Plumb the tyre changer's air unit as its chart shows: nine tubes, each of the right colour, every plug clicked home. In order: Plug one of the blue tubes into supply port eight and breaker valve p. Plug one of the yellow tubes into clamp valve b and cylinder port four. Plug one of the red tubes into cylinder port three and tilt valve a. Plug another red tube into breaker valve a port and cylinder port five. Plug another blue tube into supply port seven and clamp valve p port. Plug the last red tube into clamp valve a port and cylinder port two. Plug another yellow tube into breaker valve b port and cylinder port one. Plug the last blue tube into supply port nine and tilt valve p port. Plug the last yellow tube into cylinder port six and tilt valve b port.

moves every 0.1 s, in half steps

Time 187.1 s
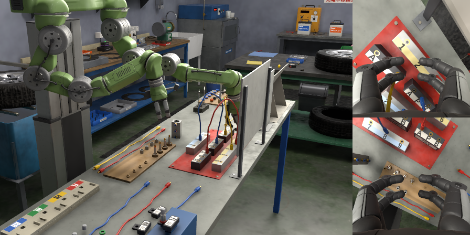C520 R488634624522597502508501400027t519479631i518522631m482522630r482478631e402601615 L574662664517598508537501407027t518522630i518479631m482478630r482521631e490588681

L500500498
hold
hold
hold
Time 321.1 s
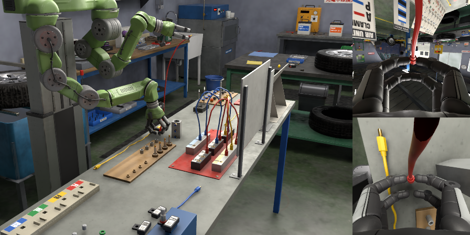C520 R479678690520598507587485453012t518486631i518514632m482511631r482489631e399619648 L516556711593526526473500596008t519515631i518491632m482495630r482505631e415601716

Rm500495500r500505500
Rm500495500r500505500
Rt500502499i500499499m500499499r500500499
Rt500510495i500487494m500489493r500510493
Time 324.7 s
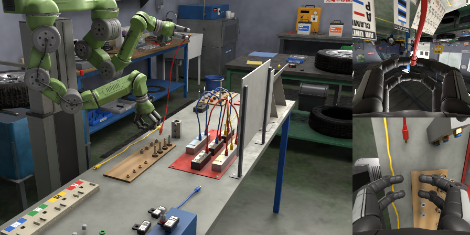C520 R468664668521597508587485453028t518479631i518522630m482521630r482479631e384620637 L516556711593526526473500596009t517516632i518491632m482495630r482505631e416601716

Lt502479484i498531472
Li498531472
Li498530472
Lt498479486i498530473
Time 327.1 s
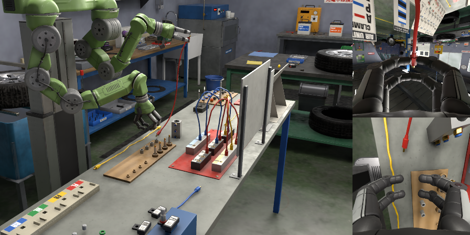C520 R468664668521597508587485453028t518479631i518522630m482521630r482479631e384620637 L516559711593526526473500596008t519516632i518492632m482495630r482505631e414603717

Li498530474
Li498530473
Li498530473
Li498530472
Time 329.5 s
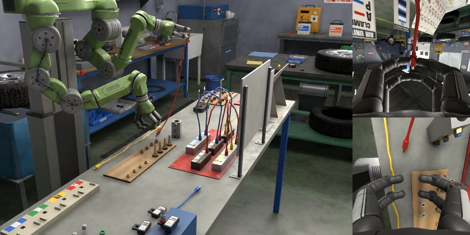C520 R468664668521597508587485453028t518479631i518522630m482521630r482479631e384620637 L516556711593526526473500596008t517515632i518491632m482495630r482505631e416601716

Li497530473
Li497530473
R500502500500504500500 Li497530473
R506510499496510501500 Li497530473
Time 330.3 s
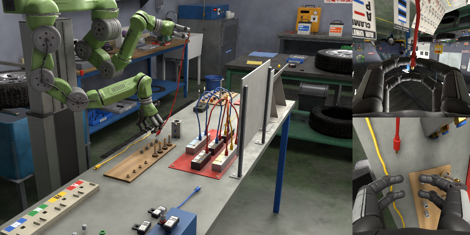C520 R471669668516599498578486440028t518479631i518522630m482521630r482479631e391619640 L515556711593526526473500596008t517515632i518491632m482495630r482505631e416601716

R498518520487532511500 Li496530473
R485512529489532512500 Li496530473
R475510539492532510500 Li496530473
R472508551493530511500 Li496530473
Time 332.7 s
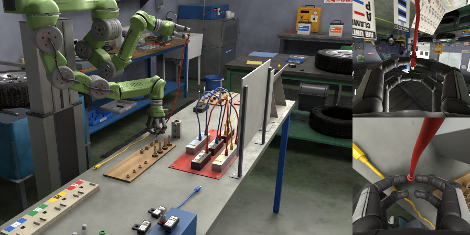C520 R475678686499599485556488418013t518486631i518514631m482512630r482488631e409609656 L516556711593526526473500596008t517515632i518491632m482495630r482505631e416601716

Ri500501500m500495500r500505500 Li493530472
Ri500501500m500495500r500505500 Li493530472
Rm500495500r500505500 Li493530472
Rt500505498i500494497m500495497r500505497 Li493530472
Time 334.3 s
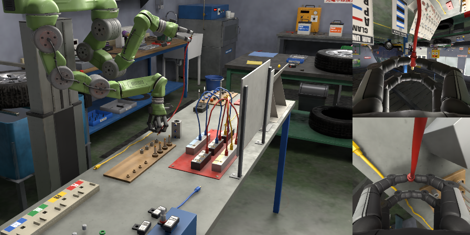C520 R477673680498599483562488422009t520488631i518512630m482505629r482495629e411607654 L519561713589535530468500595008t517515632i518491632m482495630r482505631e421600714

R528438439493474511500 L541554511489482530500i491530472
R528438439493474511500 L541554511487482530500i491530472
R528436441492476508500 L539554511485480529500i491530472
R526436440490476508500 L538556513485480529500i491530472
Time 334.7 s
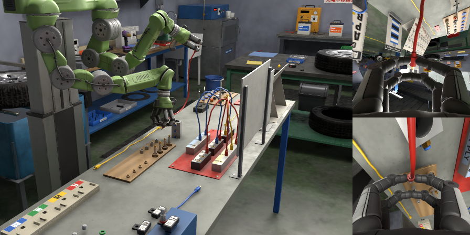C520 R484660667494597478576490436009t520488631i518512630m482505629r482495629e416602651 L529574715574556537455501589008t517515632i518491632m482495630r482505631e433596710

R528436441492474508500 L536554512483482529500i490531472
R528436441492474510500 L536556512482482527500i490531472
R528438441490476508500 L539556511482482527500t502479482i490530471
R528436441488476508500 L538558513482482527500i490530471
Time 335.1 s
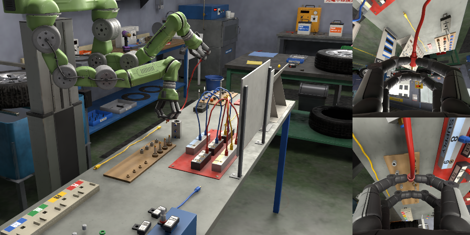C520 R490647654493595471587491452009t520488631i518512630m482505629r482495629e421595648 L537587718555575538442501582008t517515632i518491632m482495630r482505631e444589709

R528436441488474508500 L536556512480482524500i490530471
R527434443488474506500e523454489 L535556510478482524500i490531471e572498506
R526432448488476506500e522446493 L531554509478482524500i490531471
R527430455486476507500 L525552508479482522500i489531471e553480510
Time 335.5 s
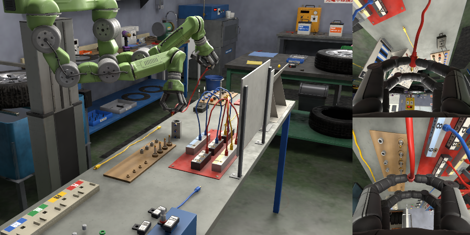C520 R497633642495592462595493470009t520488631i518512630m482505629r482495629e426586646 L545600721534588532431500573008t516515631i518491632m482495630r482505631e458585711

R528424467482474506500 L514552503477480519500i489531471
R524424477480476506500 L504552499477478519500i489531471
R523418491478478505500 L497544495478476518500i489531471
R520420500476478505500 L491542494478476516500i489531471
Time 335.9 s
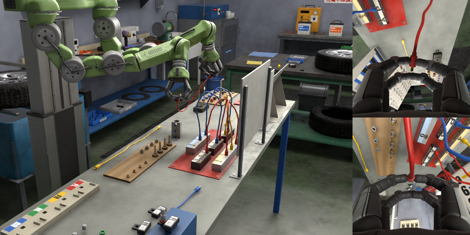C520 R503617636498586449599495488009t520488631i518512630m482505629r482495629e431579648 L547611720516596521420500560008t516515631i518491632m482495630r482505631e465579713

R520418513475480503500 L484540488476476515500i488531471
R518420520475482503500i501471477 L476536487477474513500i488531471
R516420530473482502500i501471477 L469534483477472511500i488531471e499504512
R513420534473482500500i501471477e511486525 L462534479477472511500i488531471e489508512
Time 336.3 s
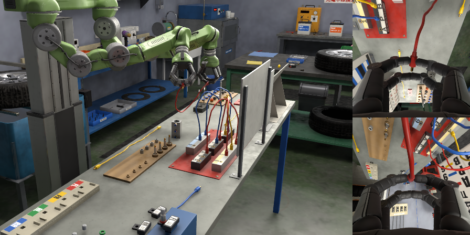C520 R508600640505575434600497503009t520488631i518512630m482505629r482495629e434571655 L542620717503600506410500544008t516515631i518491632m482495630r482505631e465578716

R513420536473482500500i502471477e509466541 L456532476477472509500i488531470e479510512
R513418536472484498500i502471477 L451528473478472507500i488531470e473520510
R513420536472484496500i502471477 L447528472476472507500i488531470e465530509
R513424536472482496500i502471477 L443530471476472507500i488531470
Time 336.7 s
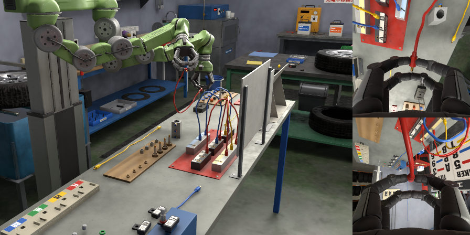C520 R512585647513562423599498515009t520488631i518512630m482505629r482495629e436565664 L534626712499600492404501527008t516515631i518491632m482495630r482505631e458582718

R514418536472482496500i502471477 L445526471476470505500i488531470
R512420538473484494500i502471477 L443526469476470505500i488531470
R510422537473484494500i502471477 L443528469477470503500i488531470
R511424535475482492500i502471477 L445526471477472503500i488531470
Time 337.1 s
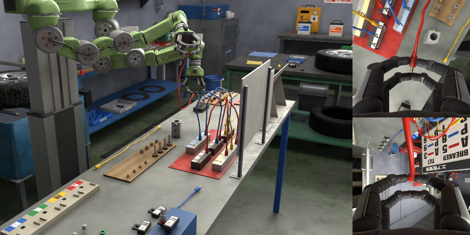C520 R516567655524545414596499526009t520488631i518512630m482505629r482495629e436559672 L523632705499597475400500505008t516515631i518491632m482495630r482505631e445588719

R510438529479484493500i502471477 L454522475479478501500i488531470
R506456520485490495500i502471477 L467516480485484501500i488531470
R502478509491494496500i502471477 L482508488i488531470
Ri502471477 L493502496498498500500i488531470
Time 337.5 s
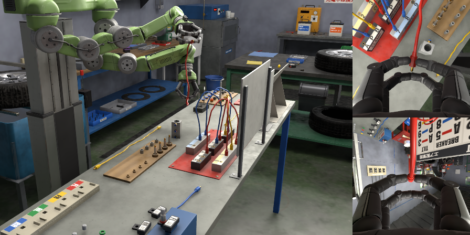C520 R518555660533531411594500535009t520488631i518512630m482505629r482495629e435555675 L515637701504593463401500489008t516515631i518491632m482495630r482505631e437595719

Ri502471477 Li488531470
Ri502471477 Li488531470
Ri503471477 Li488531470
Ri503471477 Li488531470
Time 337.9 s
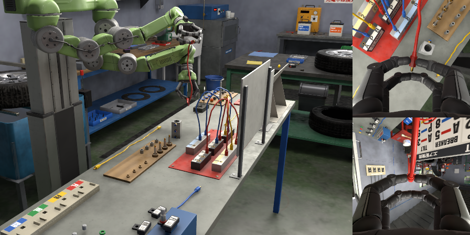C520 R519555660534531411593500536009t520488631i518512630m482505629r482495629e434556675 L515637700504593463401500489008t516515631i518491632m482495630r482505631e436595719

R492496498i503471477 Li488531470
R490496498t498520485i503471477 Li488531470
Ri503471477 Li488531470
Rt499520485i503471477 Li488531470
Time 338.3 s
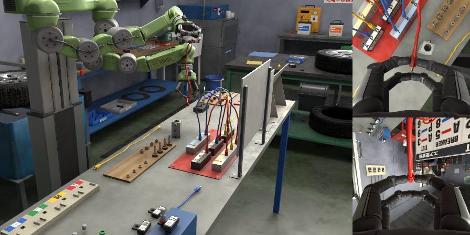C520 R518555660534531411593500536010t517487631i518513631m482505629r482495629e434557675 L515637700504593463401500489008t516515631i518491632m482495630r482505631e436595719

R497500497t502520486i503471477 Li488531470
Ri503470476 Li488531470
Ri503470476 Li488531470
Rt500520485i503471477 Li488531470 B501504500
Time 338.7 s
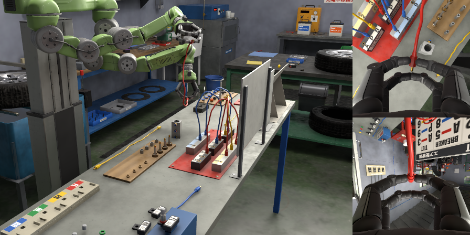C520 R518555660534531411593500536009t519488631i518512631m482505629r482495629e434557675 L515637700504593463401500489008t516515631i518491632m482495630r482505631e436595719

Rt499520484i503471477 Li488531470 B504512500
Ri503471477 Li488531470 B507523500
Ri503471476 Li488531470 B511532500
Ri503470476 Li488531470 B513541500
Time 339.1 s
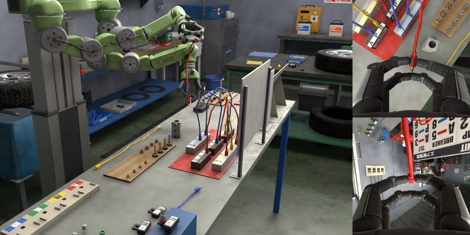C520 R522554664535531411593499536009t517488631i518513631m482505629r482495629e441556681 L518636704505593463401501489008t516515631i518491632m482495630r482505631e443595726

Ri503470476 L505504507498500502500i488531470 B515547501
Ri503470476 Li488531470 B516550501
Ri502470476 Li488531470 B516550500
Ri502470476 Li488531470 B515548500
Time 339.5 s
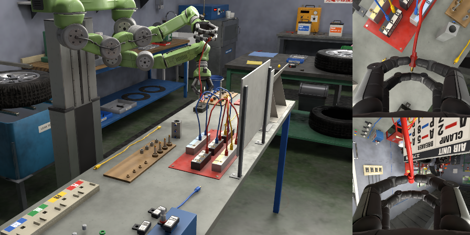C520 R541555683534530411593500536009t517488631i518513631m482505629r482495629e456556697 L537637723504592462401499489008t516515631i518491632m482495630r482505631e458595741

Ri502470476 Li488531470 B514543500
Rt502519485i502470476 L493494494i488531470 B512536500
Ri502470476 Lt504480483i488531470 B509527500
Ri502470476 Li488531470 B506517500
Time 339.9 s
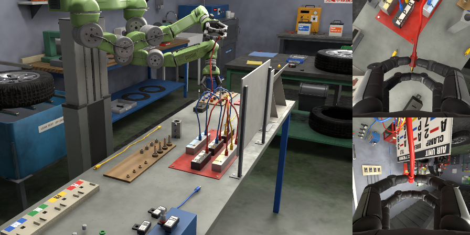C520 R552555694534530411593500536009t519488631i518513631m482505629r482495629e468557708 L549637734504592462401499489008t516515631i518491632m482495630r482505631e470595753

Rt499520485i502471476 Li488531470
Ri502471476 Lt504480483i488531470
Ri502471476 Li488531470
Ri502470476 Li488531469
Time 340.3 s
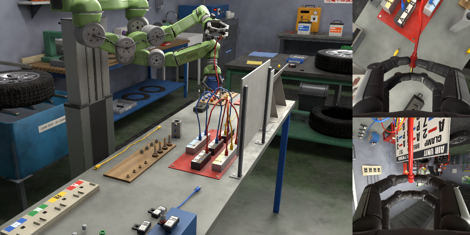C520 R553554694534531411593499536009t519488631i518513631m482505629r482495629e469557709 L549636735504593462401500489007t516515630i518491633m482495630r482505631e471594754

Ri502470476 Li488531468
Ri502470475 Lt503482487i488532467
Ri502470475 Lt503483489i488532466
Ri502470475 Lt501486495i500525478r500472475
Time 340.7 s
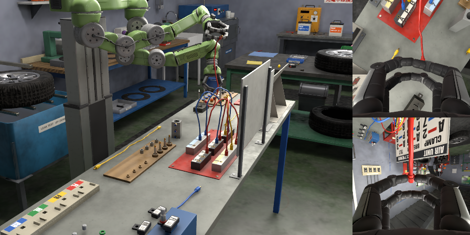C520 R553555695534530411593500536009t519488631i518513631m482505629r482495629e469556709 L550637735504592462401500489000t518507624i518498627m482495630r482505631e471595754

Ri502470475 Lt501485494i500524481m500528476
Ri502470475 Lt501486493i500527479m500530474r500470474
Ri503470475 Lt500484490i500528476m500532474r500468474
Ri503470475
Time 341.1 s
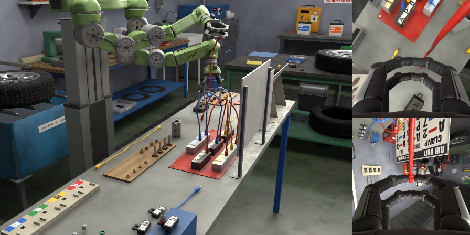C520 R553555695534531411593500536009t519488631i518513631m482505629r482495629e469557709 L549637735504593462401500489000t519507628i518498630m482495630r482505631e471595754

Ri503470475 L500500502r500468473
Ri503470475 Li500524476m500527474r500472473
Ri503470475 Lt501485488m500527473r500473473
Li500523476m500526473r500474473
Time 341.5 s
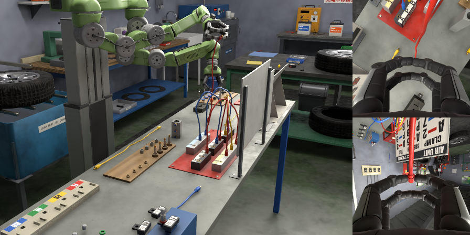C520 R553555695534531411593500536009t519488631i518513631m482505629r482495629e469557709 L550637735504592462401500489000t518508628i518498630m482495631r482505632e471595754

Rm500475479r500525478 Lt501486488i500522476m500525474
Rm500476479r500524478 Lt500487488r500475475
Li500521477m500524475r500476475
Rm500477479r500523478 Lt499488489i500520478m500523476r500477476
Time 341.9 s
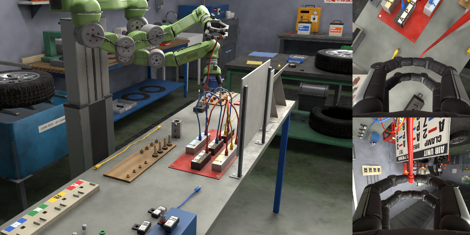C520 R553555695534531411593500536009t519488631i518513631m482505629r482495629e469557709 L550637735504593462401500489000t519508627i518498628m482495630r482505630e471595754

Rm500478479 Lt499489490i500519480r500478477
Rr500522478 Li500518480m500522478
Rm500479479 Lt501490491i500518482m500521479r500479479
Rr500521479 Li500517482m500520479r500479479
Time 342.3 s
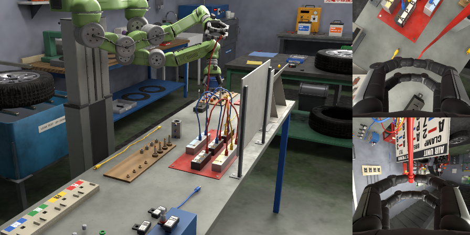C520 R553555695534531411593500536009t519488631i518513631m482505628r482495628e469557709 L550637735504593462401500489000t518509626i518498626m482495628r482505628e471595754

Rm500480480r500520479 Lt501490492
Rm500479481r500521480 Lt500516504i500489505m500491503r500509503
Rm500478482r500522481 Lt499512505i500490506m500493504r500507504
Rr500523481 Li500490506r500507504
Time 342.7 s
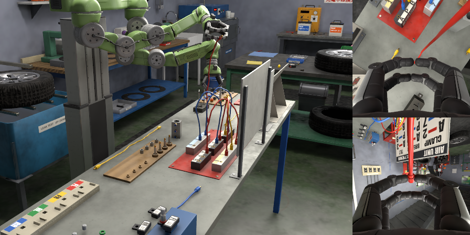C520 R553555695534531411593500536009t519488631i518513631m482506627r482495627e469557709 L550637735504593462401500489001t519514626i518497626m482493627r482507627e471595754

Rm500477482r500524481 Lt500501502i500496502
Lt500495500
Rm500476482 Lt500494500i500502500m500501500r500499500
Rr500525481 Lt500495500i500497500m500497500r500503500
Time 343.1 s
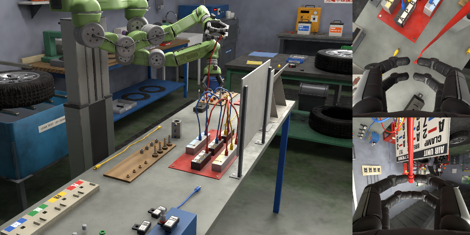C520 R553555695534531411593500536009t519488631i518513631m482506627r482495628e469557709 L550637735504593462401500489011t518517630i518490631m482488631r482512631e471595754

Rm500475481r500525480 Lt500496500i500497500m500498500r500502500
Lt500497501i500498500
Rm500475480 Lt500497501i500499500m500499500r500501500
Ri503470475m500474480r500526479 Lt500497500i500499500m500499500r500501500
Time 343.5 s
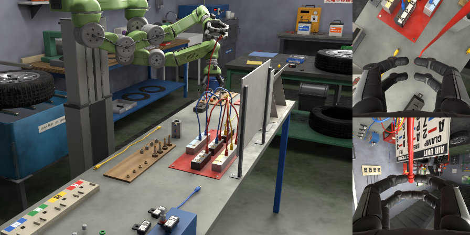C520 R553555695534531411593500536009t519488631i518513631m482505628r482495629e469557709 L550637735504593462401500489009t518513631i518488631m482486631r482514631e471595754

Ri503470475 Lt500496500
Ri503470475 Lt500496500
Ri503470475m500474479r500526478
Ri503470475 Lt500497500
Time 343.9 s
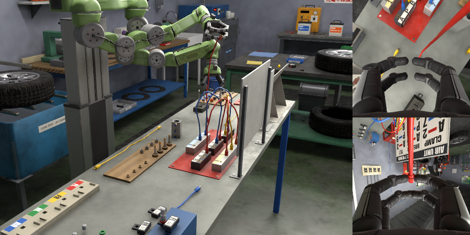C520 R553555695534531411593500536009t519488631i518513631m482505629r482495629e469557709 L550637735504593462401500489006t518509631i518487631m482485631r482514631e471595754

Ri503470475 Lt500496500
Ri503470475 Lt500499500i500501500r500499500
Ri503470475 Lt500495496i500512494m500512494r500488494
Ri503470475 L496500499t500507500i500501500m500502500r500498500
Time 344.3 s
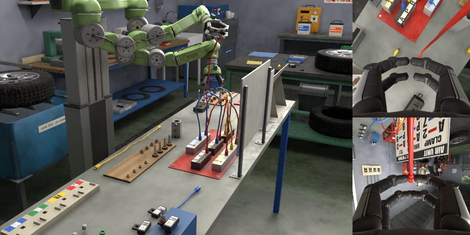C520 R553555695534531411593500536009t519488631i518513631m482505629r482495629e469557709 L550637735504593462401500489000t518504629i518491629m482490629r482510629e471595754

Ri503470475 L496512509500506500500t500513501i500493501m500495501r500506501
Ri503470475 L497530522502514500500t500516502i500487502m500487503r500513503
Ri503470475 L497550532506520501500i500489501r500511501
Ri503470475 L498564538512526501500
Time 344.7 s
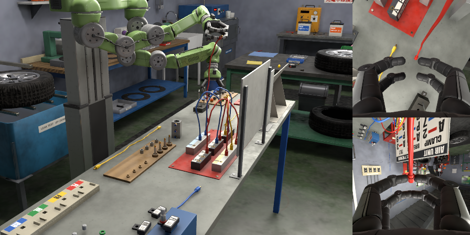C520 R553555695535531411593500536009t519488631i518513631m482505629r482495629e469557709 L549645741499593465400499500024t518520631i518480631m482480631r482520631e473597755

Ri503470475 L497570540516530502500
Ri503470475 L496568536518530502500
Ri503470475 L496566534518528500500
Ri503470475 L497562532519528498500
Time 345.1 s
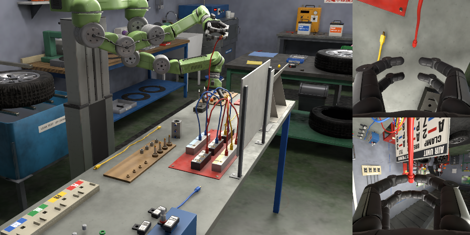C520 R553555695535531411593500536009t519488631i518513631m482505629r482495629e469557709 L549660749491597477403496522027t518521631i518479631m482479631r482522631e477603756

Ri503470475 L496552526517522498500
Ri503470475 L496538518513516497500
Ri503470475 L498518508507508497500
Ri503470475
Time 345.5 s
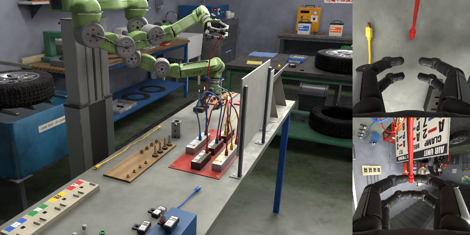C520 R553555695534531411593500536009t519488631i518513631m482505629r482495629e469557709 L549667753490598485405495531027t518521631i518479631m482479631r482522631e478607755

Ri503470475 L498498500502500498500
Ri503470475 L496498499
Ri503470475
Ri503470475
